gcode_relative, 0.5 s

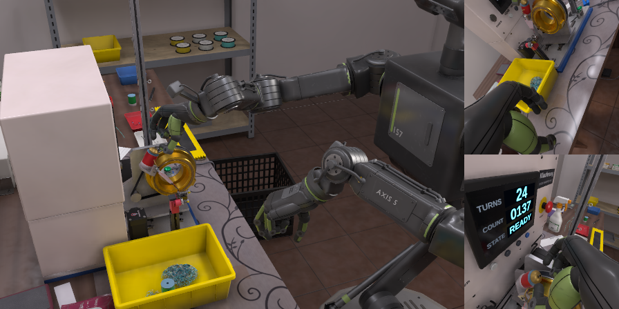R 654 -187 238, 50 0 -86, 19 -98 11, 19, tips 17 24 107, 17 71 108, 6 44 74, -10 42 64, -22 39 60. L 459 91 141, -1 0 -100, -81 58 0, 42, tips 15 -19 125, 24 -76 126, 6 -76 126, -10 -40 66, -21 -39 60. Camera 826 804 811, -29 -81 -52, -94 34 0

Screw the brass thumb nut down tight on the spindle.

T1 G91 G1 X-14.0 Y0.6 Z24.1 A-0.4 B-0.3 C0.0 S18.8
T1 M100 (ring) 0.1 -1.8 2.3
T2 G91 G1 X0.0 Y0.1 Z0.0 A0.0 B0.0 C0.0 S42.2
